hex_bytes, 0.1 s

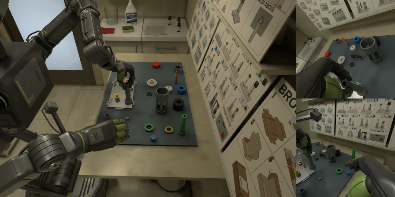R -137 492 400, -6 76 64, 95 -16 27, 96, tips 15 -12 123, 21 106 124, 4 106 125, -13 107 122, -28 104 102. L -94 510 652, 0 100 0, -68 0 -74, 11, tips 15 -33 124, 24 -58 126, 6 -61 125, -9 -40 58, -21 -40 53. Base. Camera 674, 0 67 74, 100 0 0

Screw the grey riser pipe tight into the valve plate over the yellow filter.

8008008008008008000008008008008008008008008008008008008008008008007007F17B2804808775FFF8008008008008008008008008007F47F47EF7FC7F67E9800800800
